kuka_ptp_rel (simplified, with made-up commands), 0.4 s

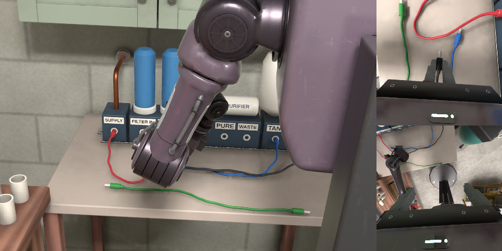R joints 163 -3 -116 82 -80 76 163, 373 44 588, 0 0 -100, 0 -100 0, 110. L joints 5 22 -4 90 -54 -96 143, 452 362 43, 3 45 -89, 100 -6 0, 13. Torso joints 846. Base. Camera -613 203 686, 89 10 -44, 14 -99 4

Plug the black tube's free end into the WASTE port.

R: PTP_REL {A1 -0.45, A2 0.10, A3 0.29, A4 0.10, A5 0.09, A6 -0.48, A7 0.36}
L: PTP_REL {A1 2.98, A2 -1.46, A3 -1.99, A4 2.60, A5 -7.22, A6 0.74, A7 -6.72}
L: GRIP(0.0)
SET_torso({t1 1.8})
